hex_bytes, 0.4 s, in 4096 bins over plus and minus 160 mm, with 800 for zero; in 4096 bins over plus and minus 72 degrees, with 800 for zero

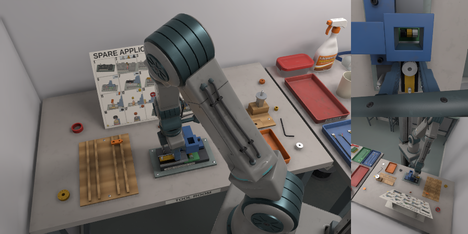R -18 806 610, 8 100 2, 32 -1 -95, 30. Base. Camera 1677, -2 72 69, 100 2 0

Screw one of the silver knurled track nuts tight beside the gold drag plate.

7FE7FB7FE7FA7FC2D1BA1800800800
